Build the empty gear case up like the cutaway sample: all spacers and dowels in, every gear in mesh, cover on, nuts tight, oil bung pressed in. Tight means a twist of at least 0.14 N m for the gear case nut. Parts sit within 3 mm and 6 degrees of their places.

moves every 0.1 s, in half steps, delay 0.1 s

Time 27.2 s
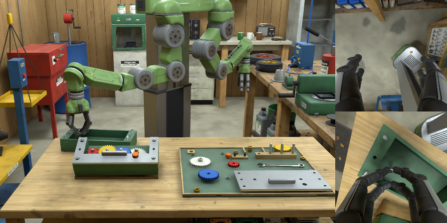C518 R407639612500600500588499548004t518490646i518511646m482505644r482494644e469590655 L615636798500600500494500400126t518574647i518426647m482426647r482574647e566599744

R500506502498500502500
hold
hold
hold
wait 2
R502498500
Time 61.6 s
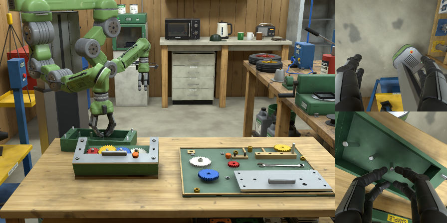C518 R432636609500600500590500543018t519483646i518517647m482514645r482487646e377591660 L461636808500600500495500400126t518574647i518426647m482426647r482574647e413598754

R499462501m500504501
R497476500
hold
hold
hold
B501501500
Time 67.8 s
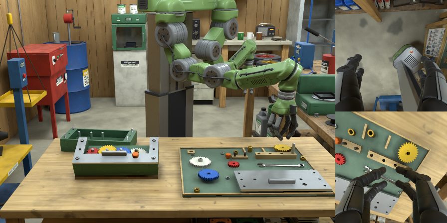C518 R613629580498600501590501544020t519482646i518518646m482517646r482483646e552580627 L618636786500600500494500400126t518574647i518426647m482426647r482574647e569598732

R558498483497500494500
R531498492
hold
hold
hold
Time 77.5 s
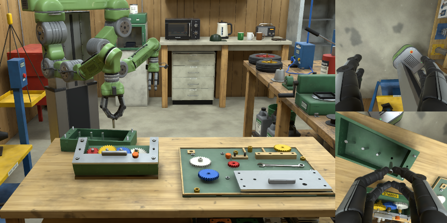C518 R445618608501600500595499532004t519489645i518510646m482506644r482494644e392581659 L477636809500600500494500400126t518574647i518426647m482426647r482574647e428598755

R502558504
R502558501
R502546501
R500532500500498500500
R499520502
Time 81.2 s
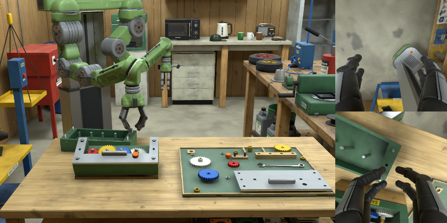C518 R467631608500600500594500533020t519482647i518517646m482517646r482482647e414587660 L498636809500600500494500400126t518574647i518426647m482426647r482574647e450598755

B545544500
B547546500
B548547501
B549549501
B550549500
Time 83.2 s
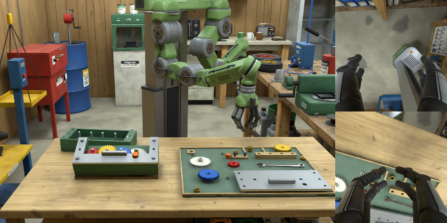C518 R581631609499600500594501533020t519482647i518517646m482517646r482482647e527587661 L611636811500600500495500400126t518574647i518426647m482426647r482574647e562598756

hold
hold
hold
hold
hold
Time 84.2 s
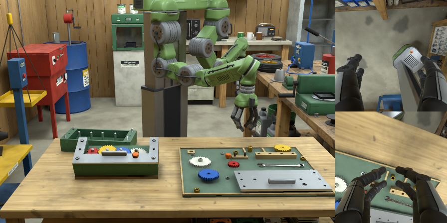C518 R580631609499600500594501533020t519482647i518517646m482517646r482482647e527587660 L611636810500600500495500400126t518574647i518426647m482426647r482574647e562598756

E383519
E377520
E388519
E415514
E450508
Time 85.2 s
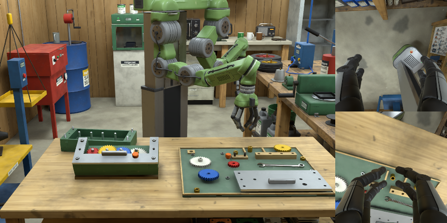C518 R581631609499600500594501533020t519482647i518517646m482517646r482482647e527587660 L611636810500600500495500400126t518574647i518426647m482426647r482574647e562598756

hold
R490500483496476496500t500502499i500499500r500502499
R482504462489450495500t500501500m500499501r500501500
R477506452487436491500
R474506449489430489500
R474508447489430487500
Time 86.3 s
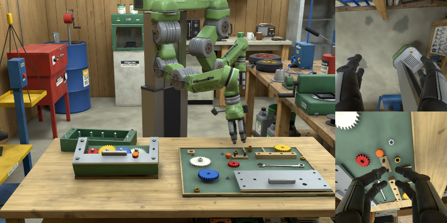C518 R571635585523597497519499598018t519483647i518517646m482517647r482483647e519589654 L611636810500600500495500400126t518574647i518426647m482426647r482574647e562598756

R485506477497470492500
hold
hold
R500498504500500500500
R500498502
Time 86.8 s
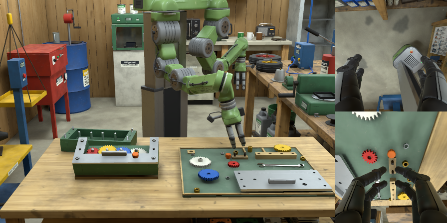C518 R569637581528596500500500600018t519483647i518517646m482517647r482483647e517589649 L611636810500600500495500400126t518574647i518426647m482426647r482574647e562598756

hold
R498500500500500502500
R502510500500500516500
R506522499499500530500
R508534499498500532500
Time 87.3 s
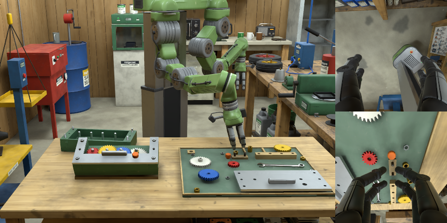C518 R569639581520598501499499600018t519483647i518517646m482517647r482483647e519588648 L610636810500600500495500400126t518574647i518426647m482426647r482574647e562598756

R506542499499500526500t500503500i500498501m500496500r500503500
R502536500500500516500t500506500i500496501m500494500r500505500
R500524500t500506500i500495500m500494500r500505500
R498512502t500506500i500494500m500494500r500505500
Rt500506500i500494500m500494500r500505500
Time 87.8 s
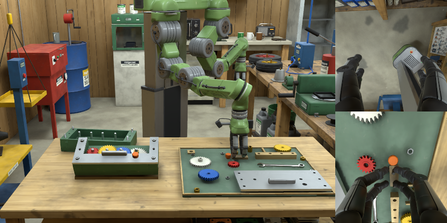C518 R570648581503600501500499600007t519489647i518512647m482510647r482488647e526587645 L611636810500600500495500400126t518574647i518426647m482426647r482574647e562598756

Rt500506500i500494500m500494500r500505500
Rt500505500i500494500r500505500
Rt500501499i500497499m500497499r500502499
Rt500505497i500491496m500492496r500507497
Rt500505498i500492497m500493497
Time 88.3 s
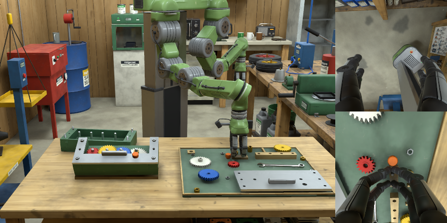C518 R570648581503600500500500600000t519494647i518508648m482506647r482492647e525587645 L611636810500600500495500400126t518574647i518426647m482426647r482574647e562598756

Ri500492497
Rr500506498
hold
R500492502e500492500
R500484502i500493497e500488500
R498476500t500504498e500486500 Le500502500
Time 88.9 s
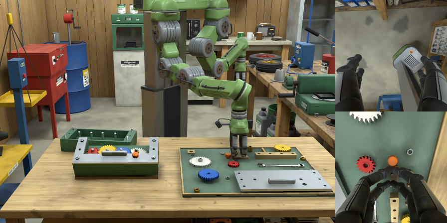C518 R570647581503600500500500600000t519495647i518507647m482505647r482493647e526585645 L611636810500600500495500400126t518574647i518426647m482426647r482574647e562598756

R498474502i500494497r500505498
R498482502
Rt500503498
Rm500495497
hold
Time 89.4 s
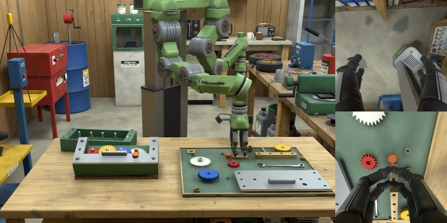C518 R570643581503600500500500600000t519495646i518507647m482505647r482493647e525584645 L611636810500600500495500400126t518574647i518426647m482426647r482574647e562598756

R500494500i500495498
R500478502t500499499i500499499m500499499r500501499
R498464502t500492500i500506500m500507500r500494500
R498474502t500488500i500511500m500512500r500490500
Rm500511500r500490500
Rr500494500
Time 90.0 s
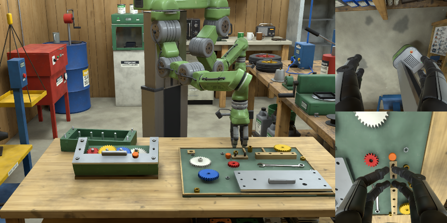C518 R570638581504600500500500600008t519487646i518512647m482511646r482488646e526582645 L611636810500600500495500400126t518574647i518426647m482426647r482574647e562598756

hold
R498500502500500496500
R498506504500500484500
R499514508499498472500
R499526508500498468500t500501500i500499499m500499500r500501500
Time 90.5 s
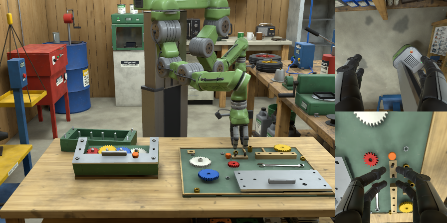C518 R570639581511599500499500600020t519482646i518518647m482518646r482482646e522586647 L611636810500600500495500400126t518574647i518426647m482426647r482574647e562598756

R499534508501500472500t500502500i500496499m500498500r500502500
R498532504500500484500t500504500i500495500m500495500r500505500
R498524502499500494500t500504500
R500514502t500504500i500496500m500495500r500505500
Rt500504500i500495500m500495500r500505500
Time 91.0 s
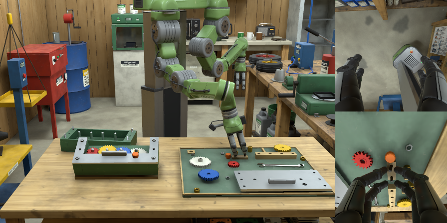C518 R571647582527596501499500600011t519486646i518513647m482513646r482487646e518592650 L611636810500600500495500400126t518574647i518426647m482426647r482574647e562598756

Rt500504500i500495500m500495500r500505500
Rt500504500i500495500m500495500r500505500
Rt500499500i500499500m500495500r500505500
R498498500t500501500i500497499m500499500r500501500
Rt500505498i500492497m500495497r500505497
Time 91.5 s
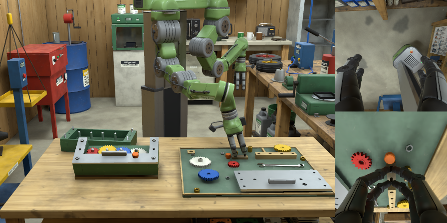C518 R571647582527596500499500600005t519489647i518510647m482507647r482493647e517592650 L610636810500600500495500400126t518574647i518426647m482426647r482574647e562598756

Rt500509496i500488494m500490494r500510494
Rt500510496i500486494m500488494r500512494
hold
R500490502t500505498i500492497m500493497r500507497
R502484502t499505498i500492497m500492497r500508497
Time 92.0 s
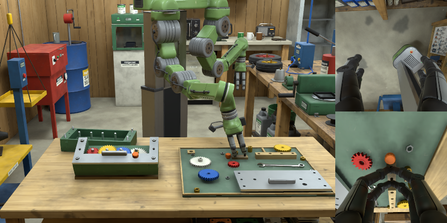C518 R570647582527596500499500600000t519493646i518506646m482506645r482494645e517592650 L611636810500600500495500400126t518574647i518426647m482426647r482574647e562598756

R502476500i500492496m500490496r500510496
R502472502t499505498i500490495m500489495r500511495
R500482502t500505498i500491496
Rt500507497i500489495m500488495r500512495
hold
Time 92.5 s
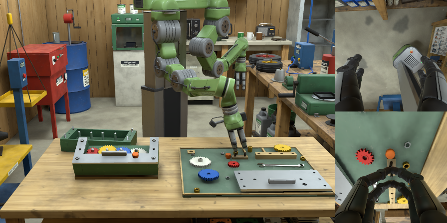C518 R571642582527596500499500600000t518493646i518505645m482506646r482494646e518590650 L611636810500600500495500400126t518574647i518426647m482426647r482574647e562598756

hold
R498480502t500505497i500491495m500490495r500510495
R498462502t500499499i500499498m500498498r500502498
R498472502t500492500i500509500m500508500r500492500
R498490502t500490502i500512502m500512501r500489501
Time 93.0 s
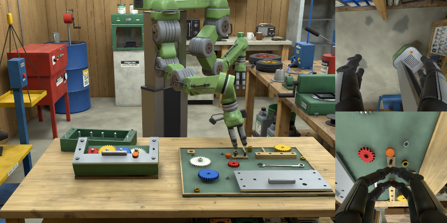C518 R571638582528596500499500600000t518493645i518505645m482506646r482494646e518589650 L611636810500600500495500400126t518574647i518426647m482426647r482574647e562598756

Rt500492501m500510501
Ri500506501
R500502500t500499500
R500516500
R500532502
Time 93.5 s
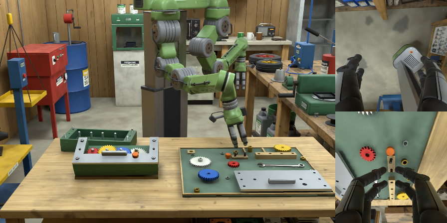C518 R571638582527596500499500600018t518483646i518517647m482517646r482483647e518589649 L611636810500600500495500400126t518574647i518426647m482426647r482574647e562598756

R500536502
R498532500t500503500i500497500m500497500r500503500
R498524500t500505500i500495500m500495500r500505500
R498516502t500505500i500495500r500505500
R498508502t500505500i500495500m500495500r500506500
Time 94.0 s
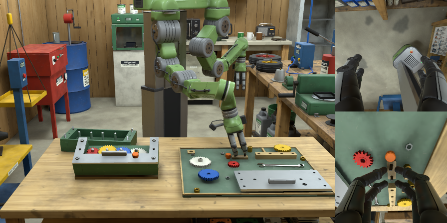C518 R571646582527596501499500600014t518486647i518515647m482515647r482485647e518592649 L611636810500600500495500400126t518574647i518426647m482426647r482574647e562598756

Rt500505500i500495500m500495500r500506500
Rt500505500i500495500m500495500r500506500
Rt500501500i500499500m500495500r500506500
Rt500499500m500495500
Rt500504498i500493497m500496498r500504497
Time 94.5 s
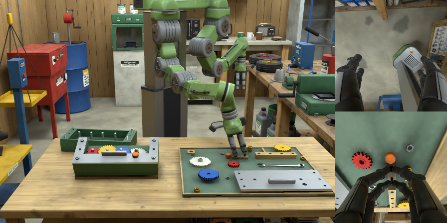C518 R571647582527596500499500600004t518490647i518511647m482508647r482494647e518592650 L611636810500600500495500400126t518574647i518426647m482426647r482574647e562598756

Rt500509496i500489495m500492495r500509494
Rt500511495i500485493m500488493r500513492
Ri500486494r500512494
R500496502t500509496
R500490502
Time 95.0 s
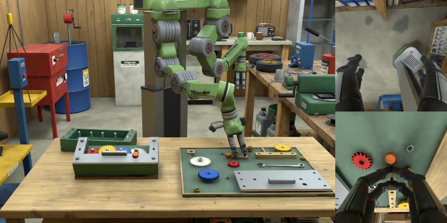C518 R571647582527596500499500600000t518493646i518509646m482506645r482495645e518592650 L611636810500600500495500400126t518574647i518426647m482426647r482574647e562598756

R500484502
R500476502
R502472500
R500482500
hold
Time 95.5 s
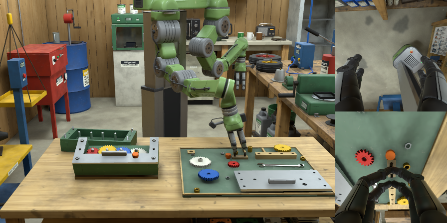C518 R571643582528596500499500600000t518495645i518505645m482506645r482495645e518591650 L611636810500600500495500400126t518574647i518426647m482426647r482574647e562598756

hold
R498480502m500489495
R498462502t500502499i500494497m500494497r500506497
R498470502t500494501i500504500m500503500r500496500
Rt500489501i500510501m500510501r500489501
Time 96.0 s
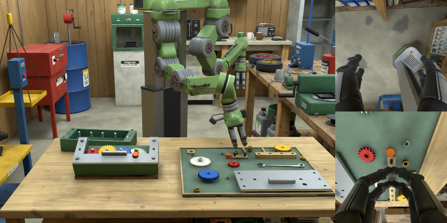C518 R571638582528596500499500600000t518494645i518506646m482507646r482495645e518589649 L610636810500600500495500400126t518574647i518426647m482426647r482574647e562598756

Rt500490501i500510501r500489501
hold
hold
R498516502
R498534502i500501500m500501500
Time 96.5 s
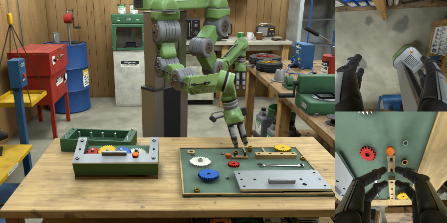C518 R571637582528596500499500600017t518483647i518516646m482516647r482483647e518589649 L611636810500600500495500400126t518574647i518426647m482426647r482574647e562598756

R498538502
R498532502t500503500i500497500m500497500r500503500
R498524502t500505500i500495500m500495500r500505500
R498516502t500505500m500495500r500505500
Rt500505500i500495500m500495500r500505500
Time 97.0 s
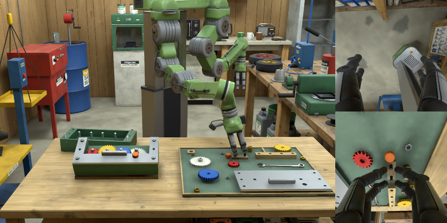C518 R571646582527596501499500600013t518486647i518515647m482515647r482485647e518592650 L611636810500600500495500400126t518574647i518426647m482426647r482574647e562598756

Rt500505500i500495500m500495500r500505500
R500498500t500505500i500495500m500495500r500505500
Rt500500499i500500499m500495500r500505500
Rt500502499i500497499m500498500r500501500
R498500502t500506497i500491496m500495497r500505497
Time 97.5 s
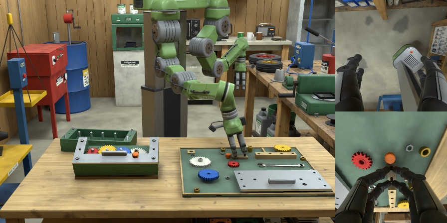C518 R571647582527596500499500600006t518490647i518511647m482507647r482493647e518593650 L611636810500600500495500400126t518574647i518426647m482426647r482574647e562598756

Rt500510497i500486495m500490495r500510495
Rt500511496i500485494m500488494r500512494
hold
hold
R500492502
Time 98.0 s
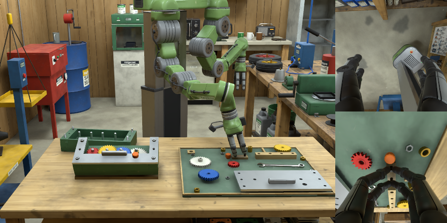C518 R571647582527596500499500600003t518492647i518510647m482506646r482494646e517593650 L611636810500600500495500400126t518574647i518426647m482426647r482574647e562598756

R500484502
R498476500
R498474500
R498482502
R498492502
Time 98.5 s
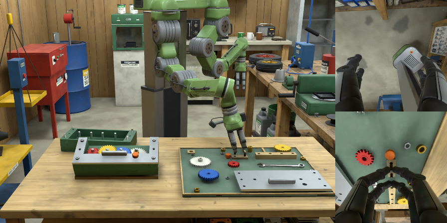C518 R571642582528596500499500600003t518492647i518510647m482506646r482494646e518591650 L611636810500600500495500400126t518574647i518426647m482426647r482574647e562598756

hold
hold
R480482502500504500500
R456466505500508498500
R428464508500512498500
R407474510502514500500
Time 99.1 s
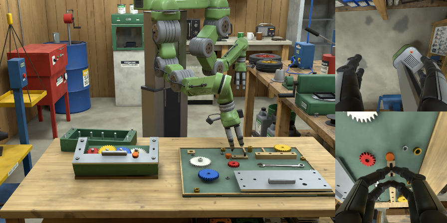C518 R565637583528596499503500600003t518492647i518510647m482506646r482494646e513591653 L611636810500600500495500400126t518574647i518426647m482426647r482574647e562598756

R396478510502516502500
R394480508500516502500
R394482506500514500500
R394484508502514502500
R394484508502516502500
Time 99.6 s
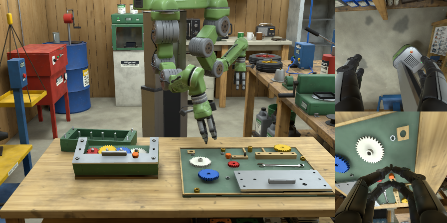C518 R539632585528596495516501599003t518492647i518510647m482506646r482494646e504592660 L610636810500600500495500400126t518574647i518426647m482426647r482574647e562598756

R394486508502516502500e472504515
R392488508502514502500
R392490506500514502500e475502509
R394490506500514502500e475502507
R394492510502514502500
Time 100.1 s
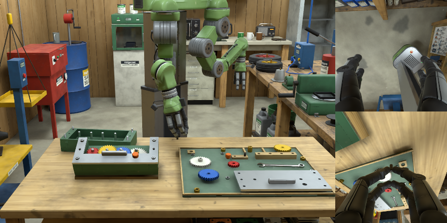C518 R510629586527596491530500595003t518492647i518510647m482506646r482494646e496592665 L610636810500600500495500400126t518574647i518426647m482426647r482574647e562598756

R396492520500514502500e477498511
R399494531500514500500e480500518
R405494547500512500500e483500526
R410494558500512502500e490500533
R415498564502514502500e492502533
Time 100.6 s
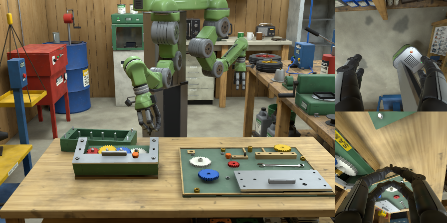C518 R480627595526596487543500590003t518492647i518510647m482506646r482494646e490592672 L610636810500600500495500400126t518574647i518426647m482426647r482574647e562599756

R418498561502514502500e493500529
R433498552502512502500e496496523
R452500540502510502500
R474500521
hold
